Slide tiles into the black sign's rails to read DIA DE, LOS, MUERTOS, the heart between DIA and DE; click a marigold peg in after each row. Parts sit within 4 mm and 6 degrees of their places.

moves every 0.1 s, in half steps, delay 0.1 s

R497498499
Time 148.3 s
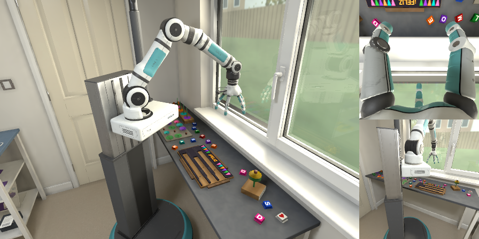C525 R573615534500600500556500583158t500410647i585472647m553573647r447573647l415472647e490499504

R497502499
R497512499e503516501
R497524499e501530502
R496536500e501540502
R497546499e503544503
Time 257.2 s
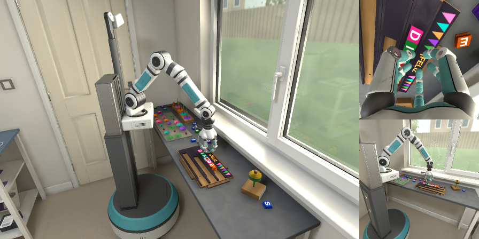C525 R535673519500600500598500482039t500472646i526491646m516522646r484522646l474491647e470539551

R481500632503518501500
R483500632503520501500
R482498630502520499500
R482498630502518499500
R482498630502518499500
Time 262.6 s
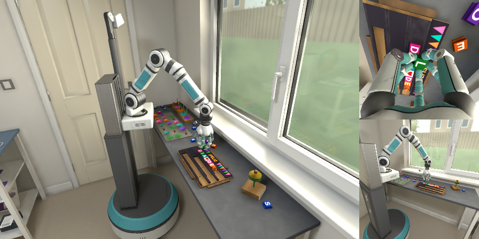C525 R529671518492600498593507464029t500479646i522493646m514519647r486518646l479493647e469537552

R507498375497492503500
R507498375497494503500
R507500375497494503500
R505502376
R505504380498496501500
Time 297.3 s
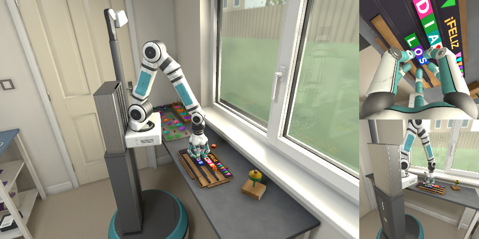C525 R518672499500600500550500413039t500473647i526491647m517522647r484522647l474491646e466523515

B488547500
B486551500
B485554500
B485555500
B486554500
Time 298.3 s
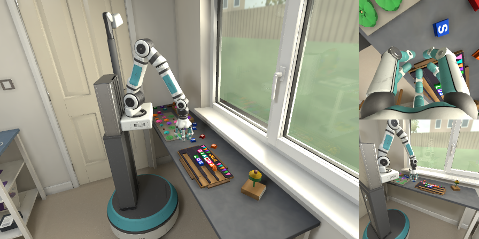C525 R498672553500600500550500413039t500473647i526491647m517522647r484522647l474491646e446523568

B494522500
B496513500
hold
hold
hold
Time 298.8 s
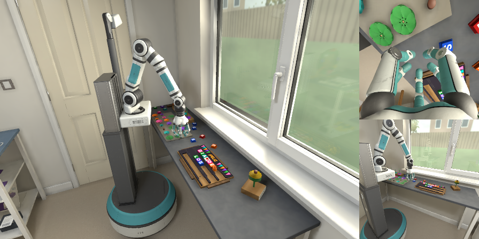C525 R494672563500600500550500413039t500473647i526491647m517522647r484522647l474491646e442523578

hold
hold
hold
hold
R499498498t500501500i499500500m499500500r500499500
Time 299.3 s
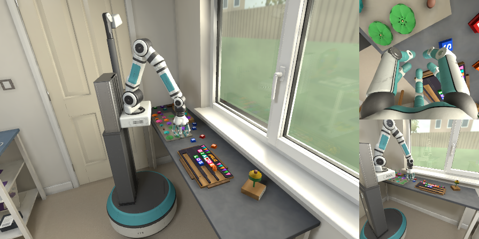C525 R494672563500600500550500413039t500473647i526491647m517522647r484522647l474491646e442523578

R498488501t500503500i497501500m498498500r501498500l503501501
R498474505t500505498i494502498m496495498r504495498l505502498
R497452523500496500500t500502500i499501500m499499500r501499500l500501500
R494436546500490500500t500502499i498501499m499498499r501499499l502501499
R491430580503484501500t500499501i501500501m500500501r499501501l500500501
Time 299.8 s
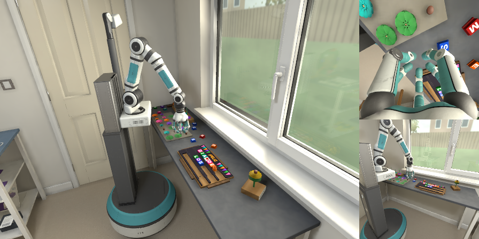C525 R494664566500600500552500414031t500477646i523493646m514520646r486519646l477493646e436521581

R489432610503480501500
R486444624503476501500
R485460626504476500500
R488480627505476502500
R488494627505476502500
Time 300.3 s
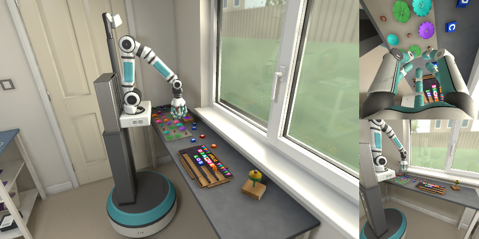C525 R491649598500600501568501426033t500476647i523492647m514519647r485520647l477493646e418517588

R490500627505474502500
R488500627504474500500
R489500629504476500500
R489500629504476500500
R488500627505476502500
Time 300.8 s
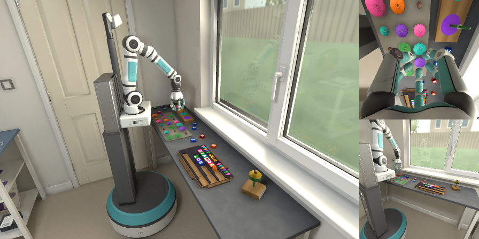C525 R488649633499600502583502444033t500476647i523492647m514519647r485520647l477493646e422518593

R488500627507476501500
R488500627506476499500
R488500627504476500500
R488502627504476500500
R489502629506476499500
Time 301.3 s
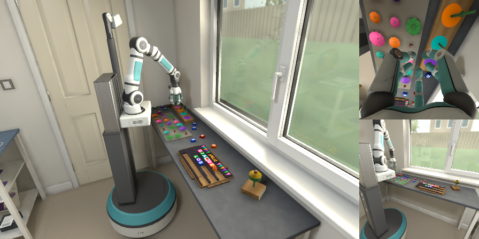C525 R485649669498600505594504465033t500476647i523492647m514519647r485520647l477493646e431521606

R489500629506474499500
R488500627504474500500
R488500627504476500500
R489500629504476498500
R488500627506476498500
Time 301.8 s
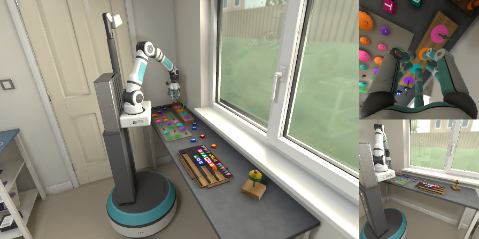C525 R482649704496600507599504488033t500476647i523492647m514519647r485520647l477493646e437530625

R485500626506476499500
R487502626504478500500
R487506626504482498500
R489520614504488498500
R490536598504494498500
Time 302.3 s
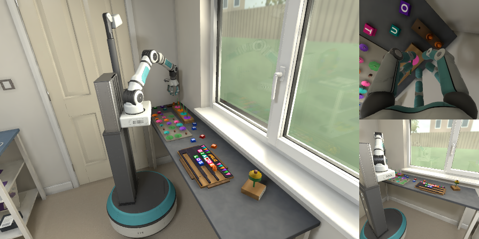C525 R478650740496600508600503508033t500476647i523492647m514519647r485520647l477493646e441546647

R493546564
R496550530
R500550509503500501500
R500552500
R501550497
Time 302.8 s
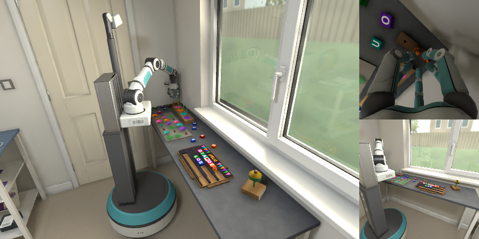C525 R477664753495599509599504510033t500476647i523492647m514519647r485520647l477493646e443562659

R498546496
R498532496
R498520496
hold
hold
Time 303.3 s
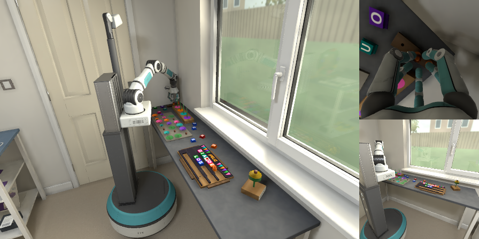C525 R477674752495599510599504510033t500476647i523492647m514519647r485520647l477493646e444567661

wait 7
R498498496
hold
hold
hold
hold
R496498495
R496504495
R496512495
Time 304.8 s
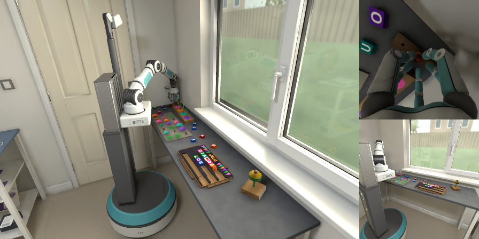C525 R477674752495599510599504510033t500476647i523492647m514519647r485520647l477493646e444567661

R498520496
R498520496
R498514496
R497508499
hold
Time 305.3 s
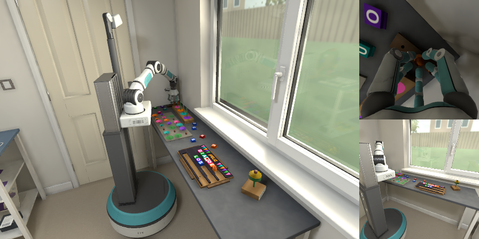C525 R477679751495599510599504510033t500476647i523492647m514519647r485520647l477493646e444569662

R499498498
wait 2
Rt500503500i498501500m499498500r502498500l501500500
R497500499499500498500t500506500i494502500m497495500r504495500l505501500
Ri491503500m495493500r505493500l508502500
Rt500506500i494502500m496495500r504495500l510503500
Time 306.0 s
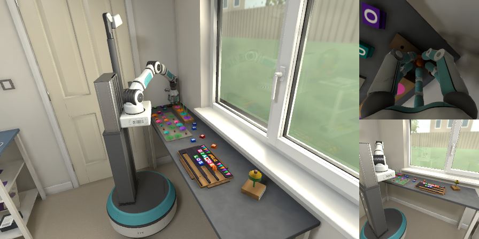C525 R477680752496599509599503510028t500478647i522493647m513518647r487518647l478493647e444569662

Rt500506500i494502500m496495500r504495500l505502500
Rt500504498i493502497m496495497r504494497l505502497
R498498496t500512493i482506489m489485489r511485489l516505490
R498492496t500518488i474508481m484478481r516478481l525508482
R499482498l524508483
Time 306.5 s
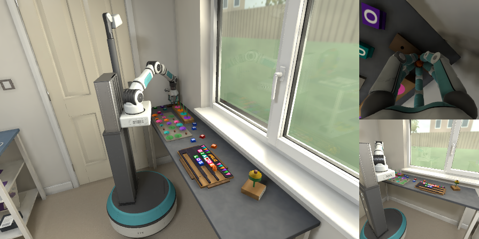C525 R477680752496599509599503510018t500483647i516495647m510513647r490514648l483494647e444569662

R499474498t500519487i473509480m484477480r517477480l526509480
R499470498t500520487i473509480m483477480r517477480l527509480
R498456496r517476479
R498440496
R500428496
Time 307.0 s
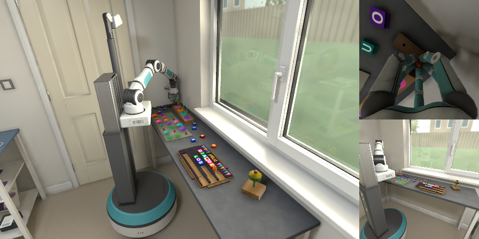C525 R477673751496599509599503510016t500484646i515495646m509513646r490513647l484495646e443566660

R501426487
R506426458
R513426425
R524428394
R529436372500502500500
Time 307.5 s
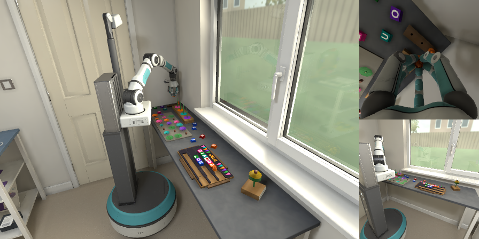C525 R479653743496599510599503510016t500484646i515495646m509513646r490513647l484495646e441551651

R534460363
R536482362
R541494364
R544498365498502501500
R545500363
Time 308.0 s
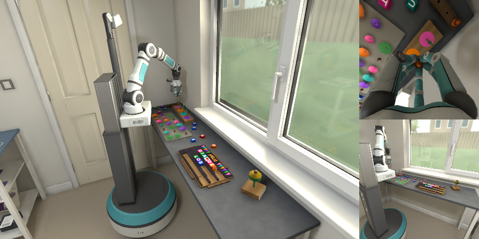C525 R489644707496599511600503509016t500484646i515495646m509513646r490513647l484495646e440531627

R548500364
R548498364
R546498364
R546498364497502499500
R543500363
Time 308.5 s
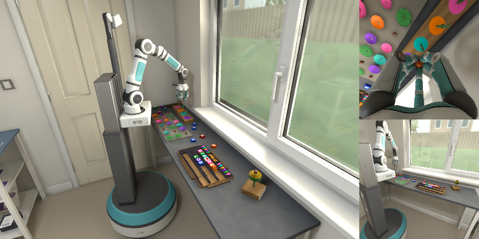C525 R501644669496599511600503508016t500484646i515495646m509513646r490513647l484495646e439524609

R540500362
R537498364
R534498363497502499500
R529498361
R525498358
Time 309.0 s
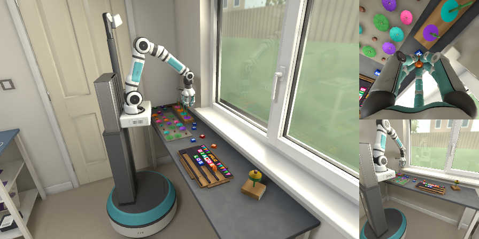C525 R512644632496599510600503507016t500484646i515495646m509513646r490513647l484495646e437521597

R521498358
R519500359498502501500
R515500358
R511500355
R507498355
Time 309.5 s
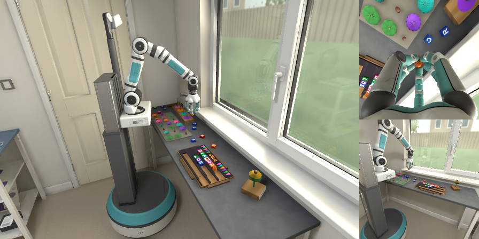C525 R517644594496599510600503505016t500484646i515495646m509513646r490513647l484495646e438521587

R505500356497502499500
R503504357
R502516355
R502530353
R502544353
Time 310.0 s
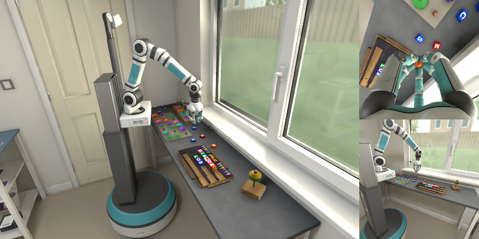C525 R518645555497599510600503505016t500484646i515495646m509513646r490513647l484495646e443523576

R502552355497502499500
R505556356
R509556356
R512554357498502501500
R514554361
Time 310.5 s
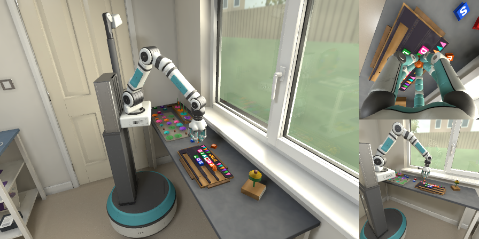C525 R519659515497599510600503504016t500484646i515495646m509513646r490513647l484495646e455535556

R515554378
R512552403
R509536441
R504520474
R501508493
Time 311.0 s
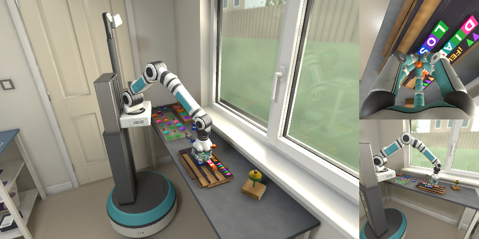C525 R522673486496599510600504503016t500484646i515495646m509513646r490513647l484495646e464553538

R500502500499500498500
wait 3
Rt500519488m484476480l527508480
R499498503
R500498504
hold
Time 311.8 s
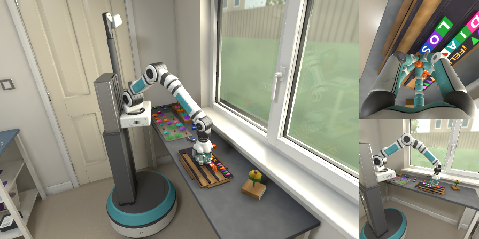C525 R523674485497599510600503503016t500483646i515495646m509513646r490513647l484495646e464554538

hold
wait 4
R499504503
R502512504
R504516505
R502514504
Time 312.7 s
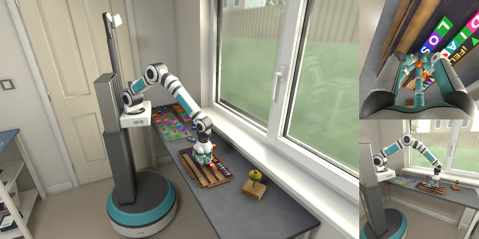C525 R523675486497599510600503503016t500483646i515495646m510513646r490513647l484495646e465555538

R498514501
R496518502
R497520503
R497522503
hold
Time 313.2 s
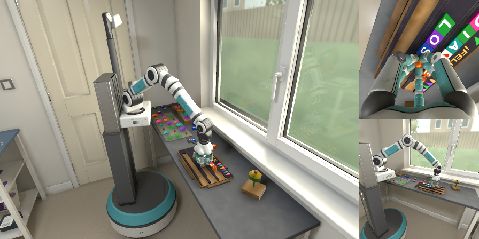C525 R524677486497599510600503503016t500484646i515495646m509512646r490513647l484494646e466556537

hold
R496520506498500501500
R496516506
R497510503
R497504503
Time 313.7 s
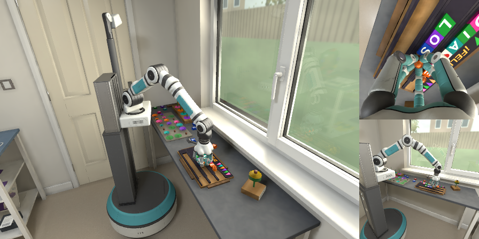C525 R524677486497600509600503503016t500484646i514495645m509512646r490513647l484494646e466556537

R497502503
R497500503
hold
hold
hold
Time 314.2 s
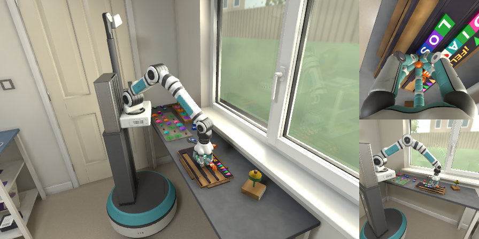C525 R524677486497600509600503503016t500483646i515495646m509512646r490513647l484494646e465556537

R496502502
R496504502
hold
R497506503
hold
R496502502
